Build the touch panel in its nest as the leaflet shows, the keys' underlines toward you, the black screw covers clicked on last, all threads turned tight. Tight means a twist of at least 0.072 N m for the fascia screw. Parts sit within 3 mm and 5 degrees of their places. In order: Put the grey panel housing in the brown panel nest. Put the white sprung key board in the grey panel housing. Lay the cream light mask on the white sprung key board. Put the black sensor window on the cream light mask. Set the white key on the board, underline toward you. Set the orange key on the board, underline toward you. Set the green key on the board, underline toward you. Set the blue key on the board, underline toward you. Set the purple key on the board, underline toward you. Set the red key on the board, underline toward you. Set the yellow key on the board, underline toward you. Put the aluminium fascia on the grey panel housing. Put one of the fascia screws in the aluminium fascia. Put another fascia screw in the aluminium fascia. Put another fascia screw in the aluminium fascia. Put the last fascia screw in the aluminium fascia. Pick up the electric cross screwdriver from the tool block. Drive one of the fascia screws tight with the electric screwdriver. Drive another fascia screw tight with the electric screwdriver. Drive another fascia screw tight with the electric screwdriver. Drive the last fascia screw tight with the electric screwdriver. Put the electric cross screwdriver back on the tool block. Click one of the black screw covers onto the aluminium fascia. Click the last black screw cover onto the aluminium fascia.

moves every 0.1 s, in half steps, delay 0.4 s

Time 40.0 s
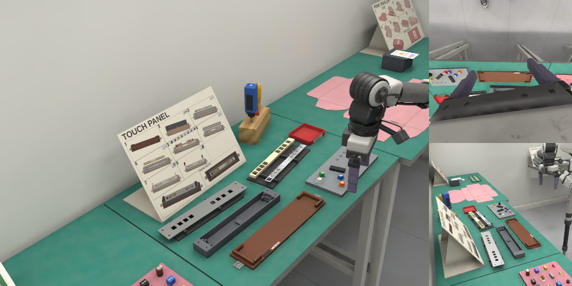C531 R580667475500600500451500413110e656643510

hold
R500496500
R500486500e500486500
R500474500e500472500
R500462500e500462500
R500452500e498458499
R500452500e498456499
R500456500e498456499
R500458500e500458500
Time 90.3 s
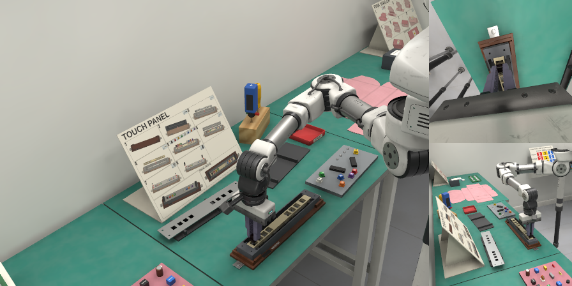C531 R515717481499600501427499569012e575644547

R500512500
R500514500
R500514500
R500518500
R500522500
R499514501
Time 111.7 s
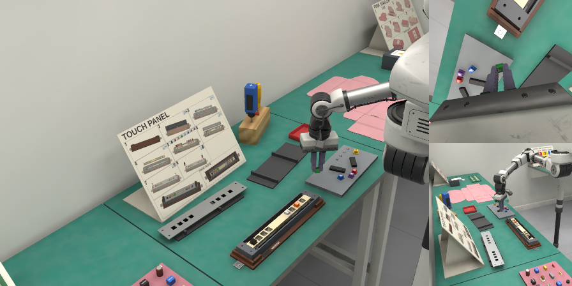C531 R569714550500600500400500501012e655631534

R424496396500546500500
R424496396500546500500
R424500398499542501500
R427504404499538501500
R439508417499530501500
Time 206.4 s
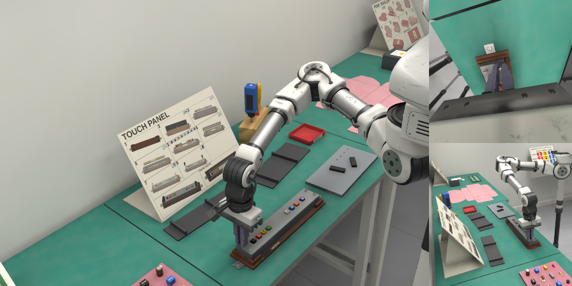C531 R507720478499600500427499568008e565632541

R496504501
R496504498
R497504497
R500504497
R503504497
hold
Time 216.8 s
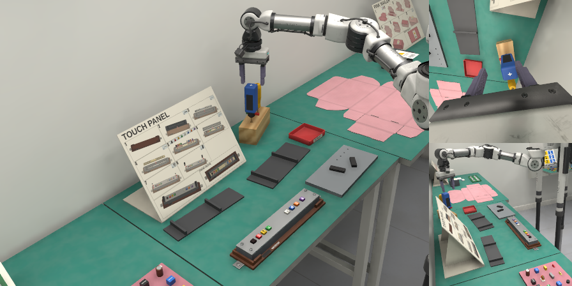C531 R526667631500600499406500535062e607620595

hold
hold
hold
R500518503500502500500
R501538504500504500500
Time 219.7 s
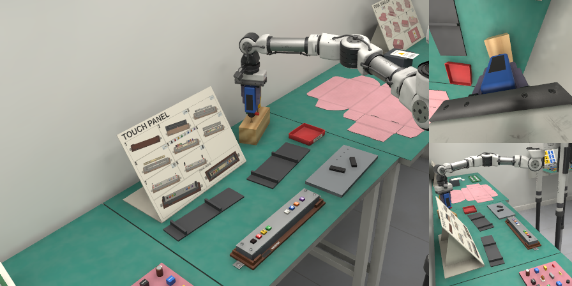C531 R525692637500600500407500537042e606632597

R516462455500502500500
R527468423500504500500
R537470397500508500500
R542472381499512499500
R542472375499514499500
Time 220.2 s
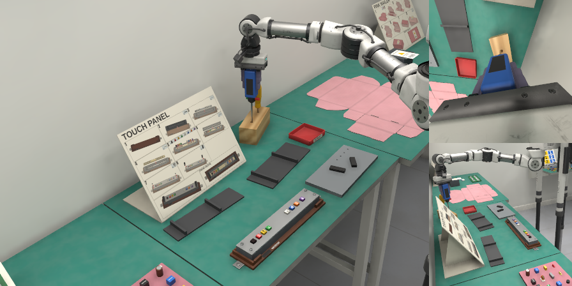C531 R526675634500600500407500537042e610623597

R543474373497516500500
R544476371497518500500e544484500
R545474373499518499500e533488500
R544474374499518499500e521500502
R544474374497518500500e511500500
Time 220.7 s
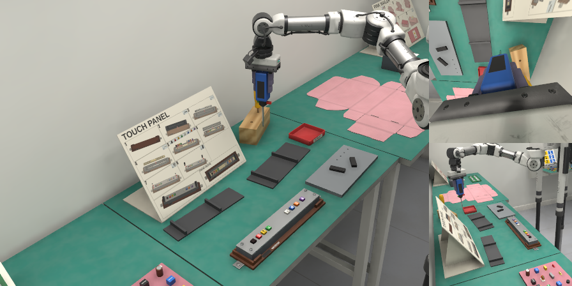C531 R536668604500600501411499546042e628612598

R544478374497518500500e506486495
R544480374499518499500e493488496
R541492380499516499500e480504499
R536508392499514499500e476502498
R531528408499512499500e475502499
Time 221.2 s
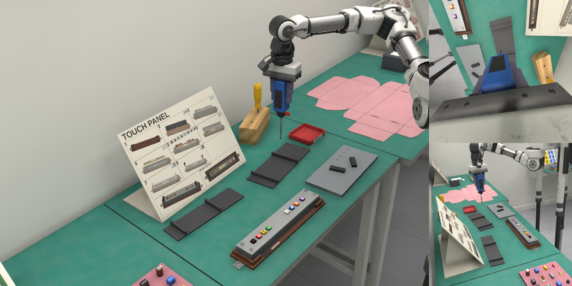C531 R548661570500600501420499560042e634610598

R525548424499510501500e466532507
R519562444499508501500e467544512
R510568466499506499500
R505556482
R503540492
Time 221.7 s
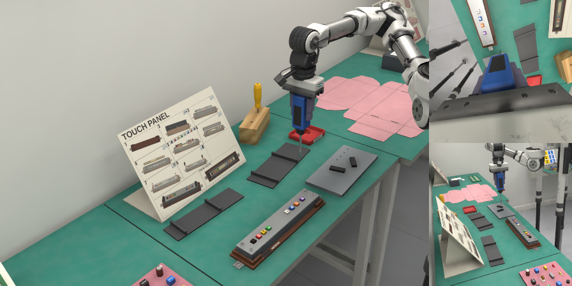C531 R558664541500600501429499570042e627612598

R503524497
R501514499
R500508500
hold
R500498500
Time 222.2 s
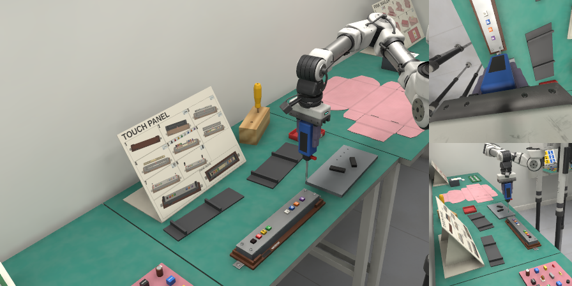C531 R560678535501600501431500573042e623618599

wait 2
R499504499
R496510496
R497512497
R499510499
R500510500
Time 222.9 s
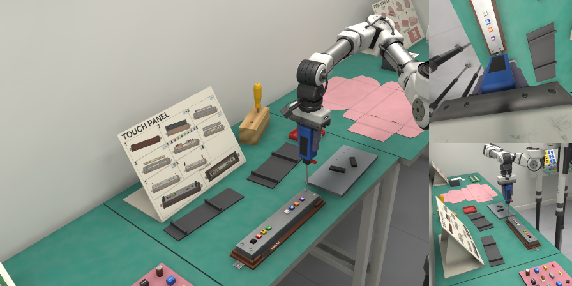C531 R560681535500600500431500573042e622619599

R500510500
R500514500
R500518500
R500518500499500501500
hold
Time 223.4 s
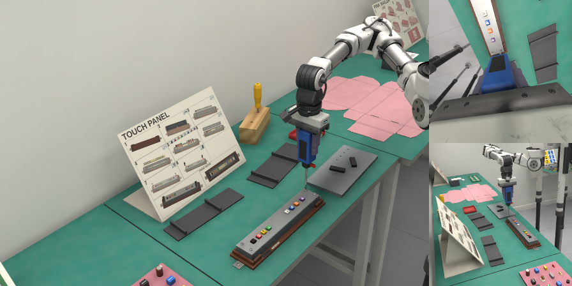C531 R560684534501600501431500573042e621620599

hold
hold
hold
hold
hold
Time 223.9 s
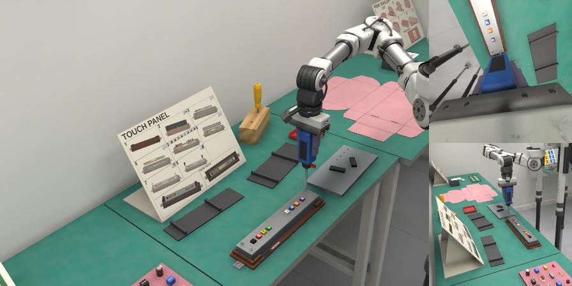C531 R560684534500600501431500573042e621620599

hold
hold
hold
hold
hold
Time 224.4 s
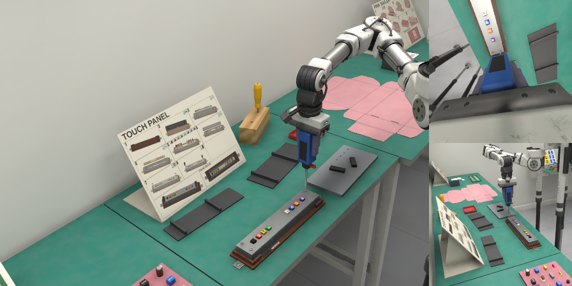C531 R560685534500600501431500573042e621620599

hold
hold
hold
hold
hold
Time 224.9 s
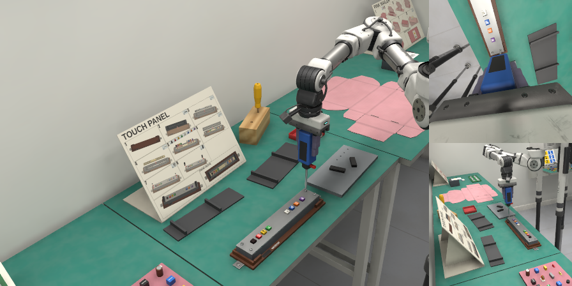C531 R560685534500600501431500573042e621620599

hold
hold
hold
hold
hold
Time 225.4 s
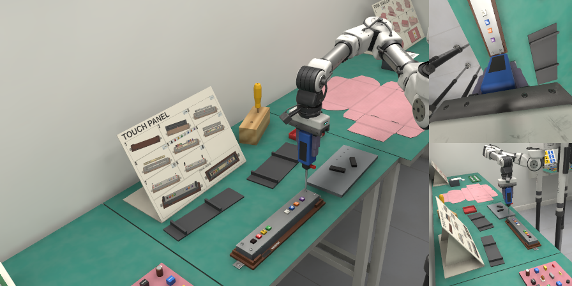C531 R560685534500600501431500573042e621620599

R499514499
hold
R499516499
hold
hold
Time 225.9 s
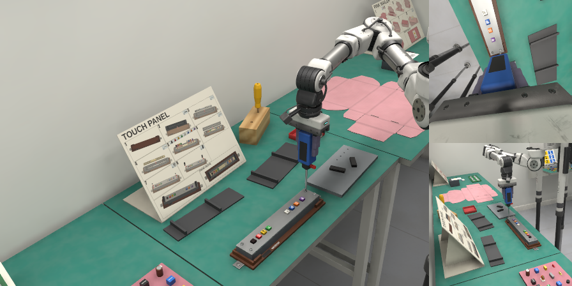C531 R560685534501600500430500571042e621621599

R500506500
R500500500499502501500
R500498500499492501500
R499496499499480501500
R499492499499482501500
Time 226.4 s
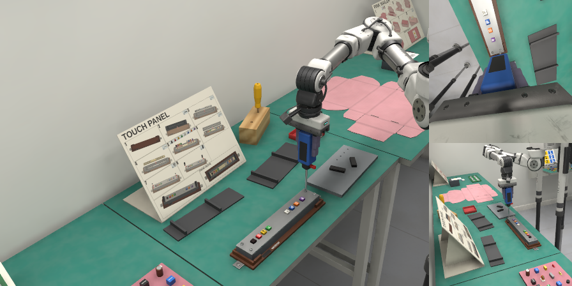C531 R560685534501600501430500571042e621620599

R499490499
R500488500
R501488501
R501490501
R500496500
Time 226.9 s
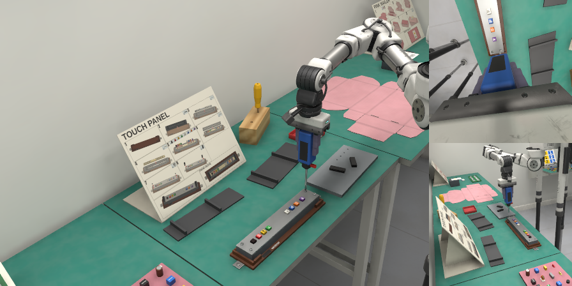C531 R559684534500600500423500564042e621621599

hold
hold
R513498491
R525498480
R526498478
R522498480
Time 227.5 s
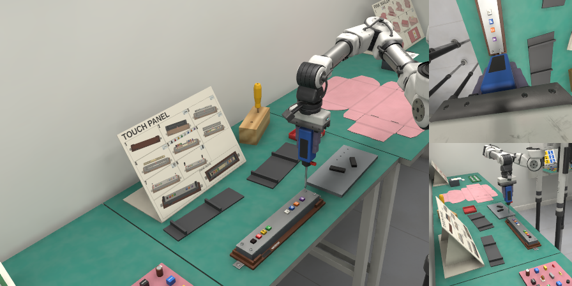C531 R559683534500600500423500564042e622620599

R515498486
R509500492
R503504497
R500508500
R500510500
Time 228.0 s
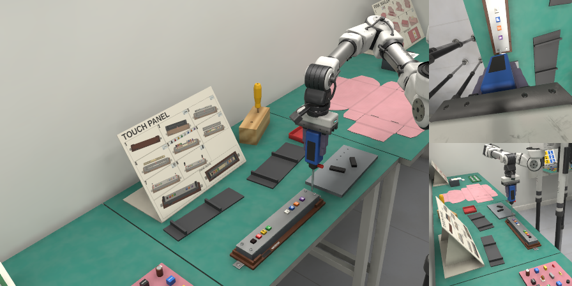C531 R565682529500600500423500564042e622619599

R501512499
R500514500
R500520500
hold
R500520500
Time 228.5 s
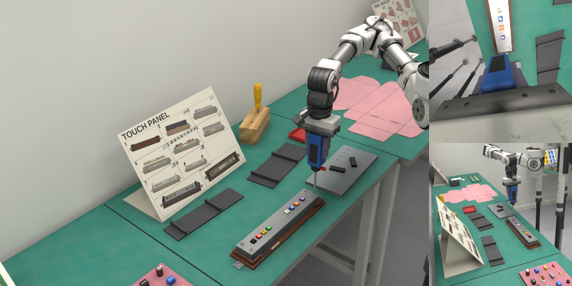C531 R566684529500600500423500564042e621620599

hold
hold
hold
hold
hold
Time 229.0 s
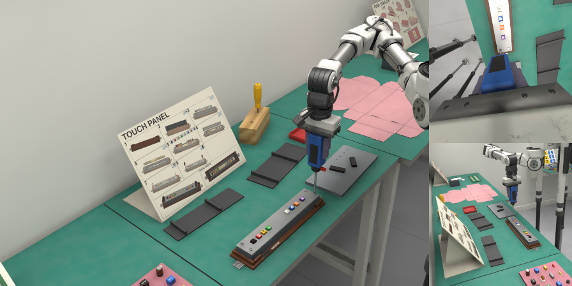C531 R566684529500600501423500564042e621620599

hold
hold
R500518500
hold
hold
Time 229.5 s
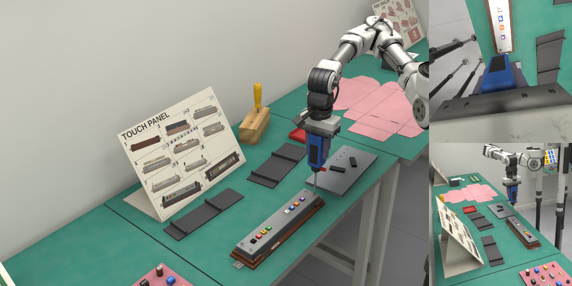C531 R566684529500600501423500564042e621620599

hold
hold
hold
hold
hold
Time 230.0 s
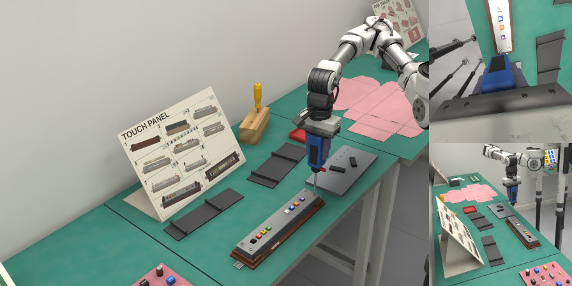C531 R566685529500600501423500564042e621620599

hold
hold
hold
hold
hold
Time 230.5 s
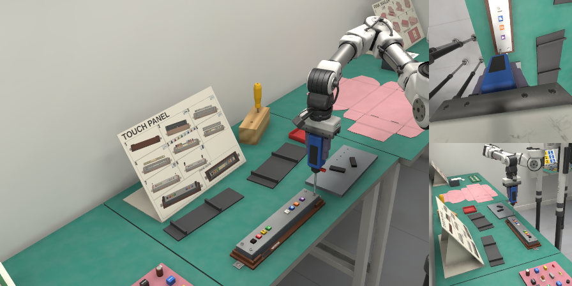C531 R566685529500600501423500564042e621620599

R500514500
R500516500
hold
hold
hold
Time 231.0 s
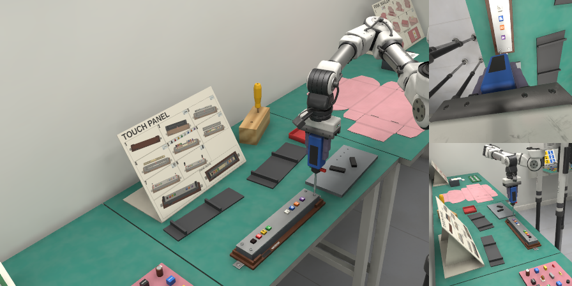C531 R566685529500600500422500563042e621620599

R500508500
R500500500500502500500
R500498500500490500500
R500498500500480500500
R500494500500484500500
R500490500
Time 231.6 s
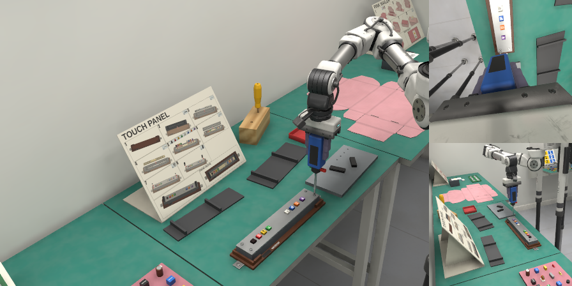C531 R566685529500600501422500562042e621620599

R500488500500498500500
R500488500
R500490500
hold
hold
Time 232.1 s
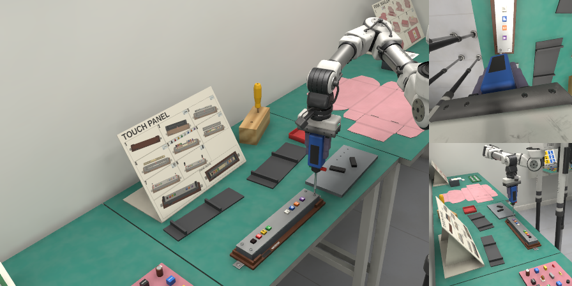C531 R566684529500600500416500554042e621621599

hold
R492486491
R480474478
R460474458500504500500
R441480437500508500500
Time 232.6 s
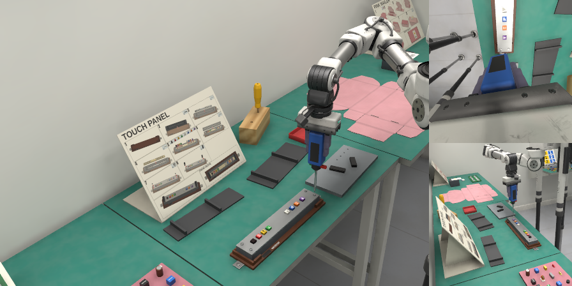C531 R566683529500600500416500554042e621620599

R425488422500510500500
R417494411499512501500e383490437
R414500408499514501500
R414502408499514501500
R413504406500514503500
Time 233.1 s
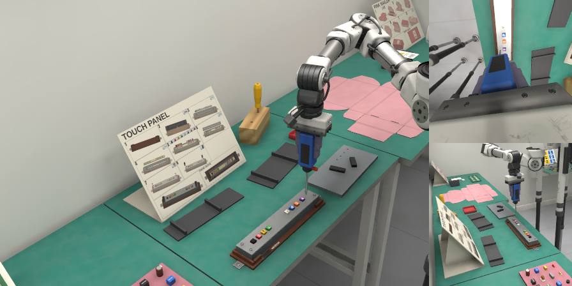C531 R553677515501600501418500558042e602614591

R414504408500514503500
R418504412500514503500
R426504421499512501500
R438504437499508501500
R453504453
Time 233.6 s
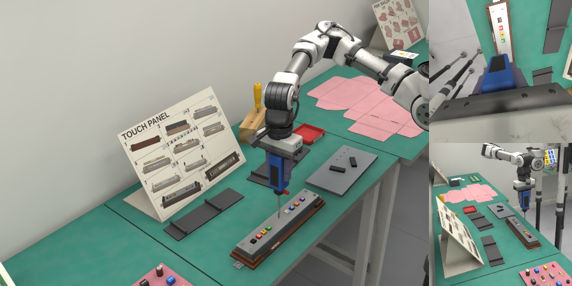C531 R529678490500600500427500568042e574614568

R470504468
R481504480
R486502488500502500500
R492502494
R497500497
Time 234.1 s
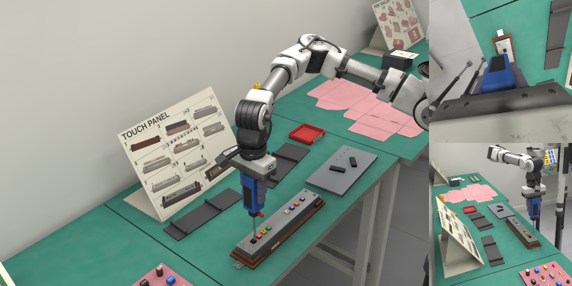C531 R514680474500600500431500573042e562616551

hold
hold
R500504500
R501512501500498500500
R501514501
R500512500
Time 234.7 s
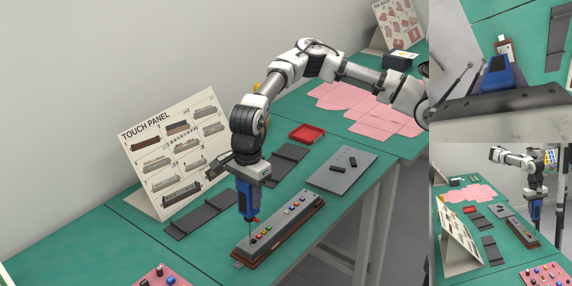C531 R512681472500600500432500573042e560617549

R501510499
R501512499
R500518500
R500524500
hold
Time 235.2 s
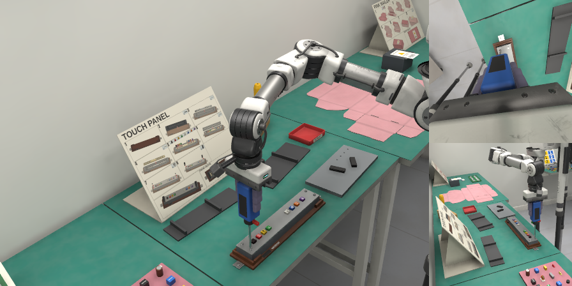C531 R512684473500600500431500573042e560618549

hold
R497524500
R499520501
hold
hold
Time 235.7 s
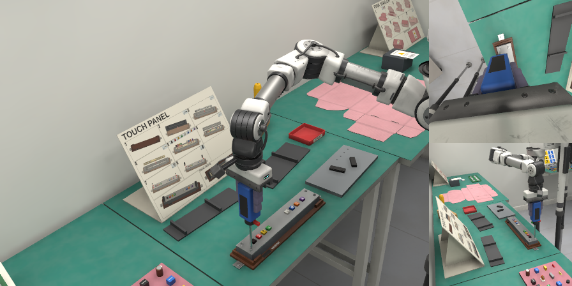C531 R513684472501600501431500572042e560619548

hold
hold
hold
hold
hold
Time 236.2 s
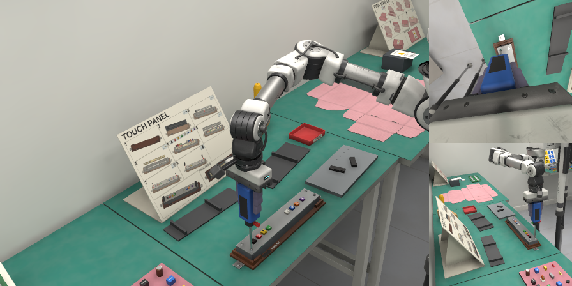C531 R513684472500600500431500573042e560619549

hold
hold
hold
hold
hold
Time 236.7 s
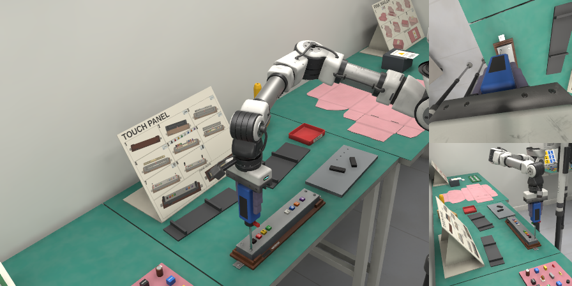C531 R513685472500600500431500572042e560619549

hold
hold
hold
hold
hold
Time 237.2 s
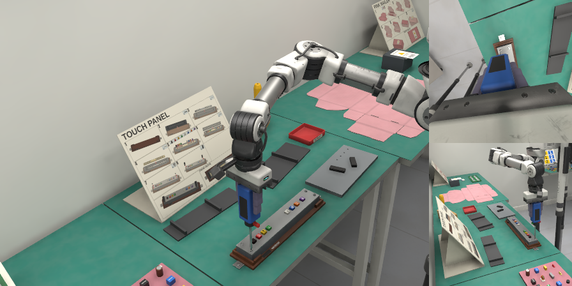C531 R513685472500600500431500572042e560619549

hold
R499514501
hold
hold
hold
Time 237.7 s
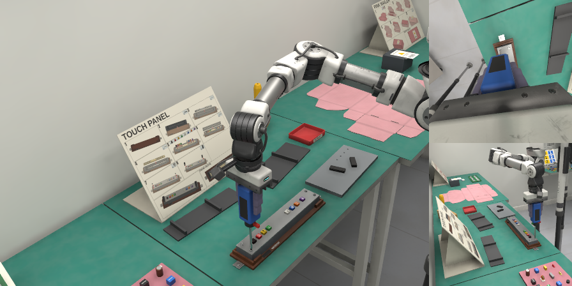C531 R513685472500600500431500572042e560619549

hold
R499516501
hold
hold
hold
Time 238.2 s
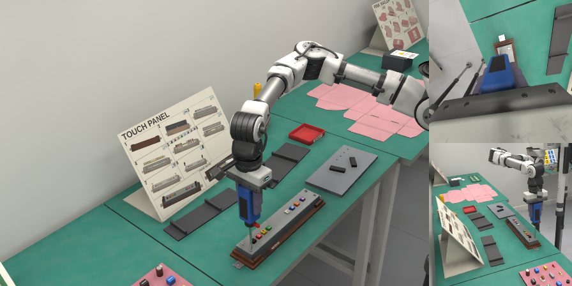C531 R513685472500600500430501571042e560620549

R499508501
R499500501501504501500
R499498501501492501500
R499496501500480500500
R500494500501482501500
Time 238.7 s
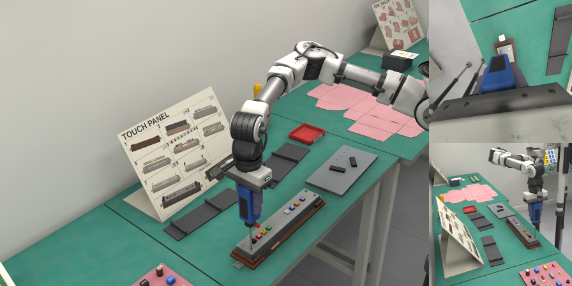C531 R513685472500600500430500571042e560620549

R500490500
R500486500
R500486500
hold
R500496500
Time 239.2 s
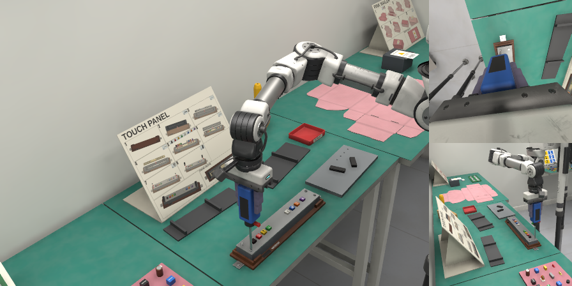C531 R513684473500600500423500564042e560619549

hold
hold
R488498508
R478498518
R474500522
R480500519
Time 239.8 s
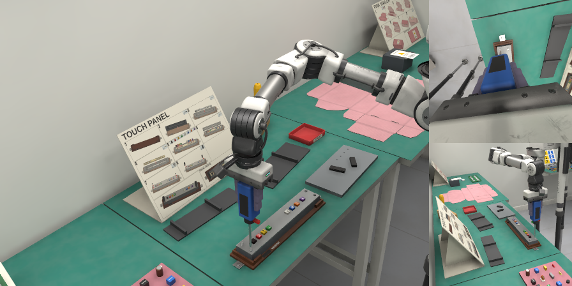C531 R513683473500600500423500564042e560619549

R487498512
R491498505
R496502501
R500506500
R500508500
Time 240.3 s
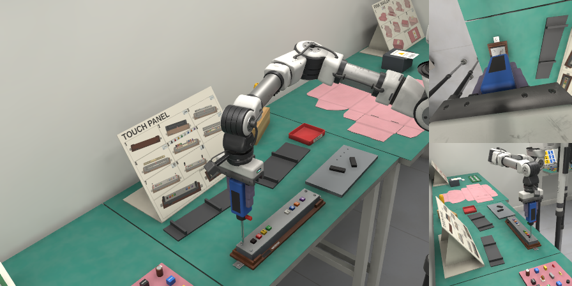C531 R507683477500600500423500564042e560620550

R500510500
R500514500
R499518499
R499520499
hold
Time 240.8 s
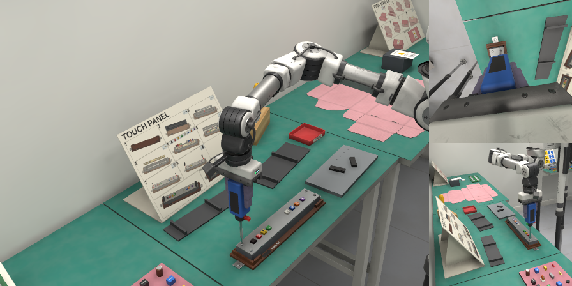C531 R507684478500600501423500564042e560620550

hold
hold
hold
hold
hold
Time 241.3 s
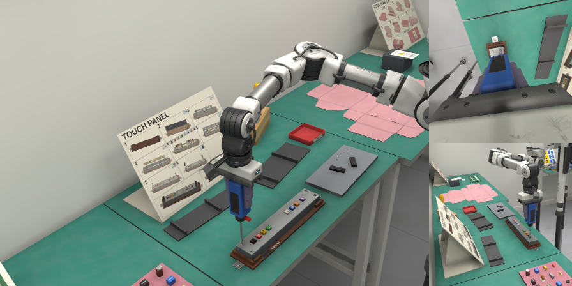C531 R507684477500600501423499564042e560620549

hold
hold
hold
hold
hold
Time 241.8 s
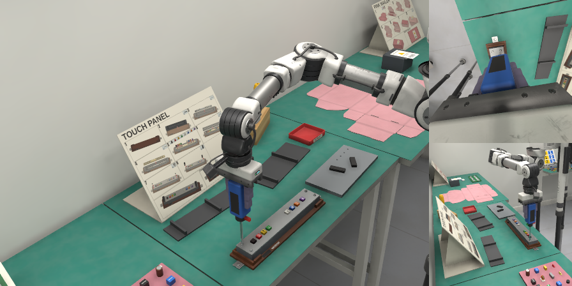C531 R507685477500600501423499564042e560621549

hold
hold
hold
hold
hold
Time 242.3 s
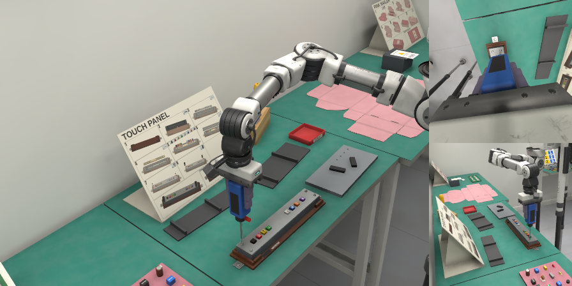C531 R507685477500600501423499564042e560621549

hold
hold
hold
hold
hold
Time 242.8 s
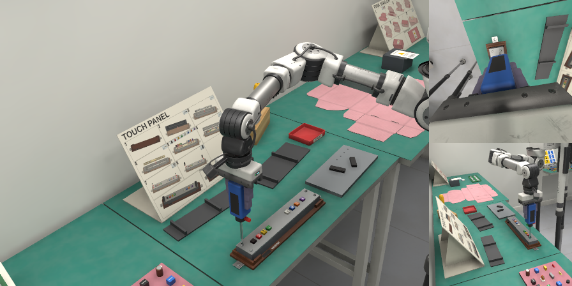C531 R507685477500600501423499564042e560621549

hold
R499514499
R499516499
hold
hold
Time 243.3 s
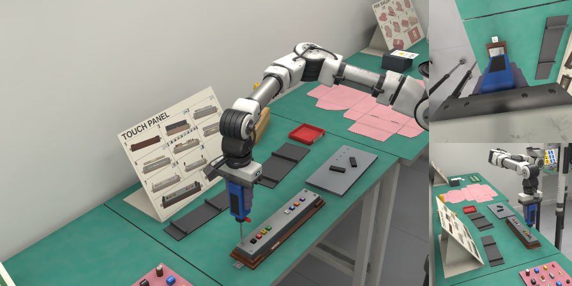C531 R507685477500600501422500563042e559621549

hold
R499508499
R499500499499504501500
R500498500499492501500
R500496500497480503500
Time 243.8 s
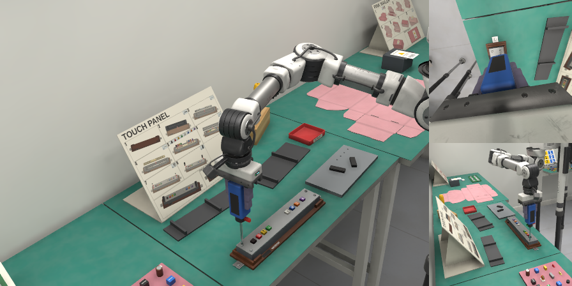C531 R507685477501600501421500562042e559621549

R499494499499482501500
R499490499
R500488497
R501486501
R501490501
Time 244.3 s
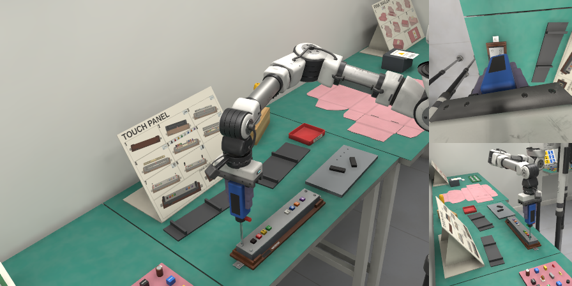C531 R507685478500600500416500554042e560621550

hold
hold
R502484514
R503468535
R508466570
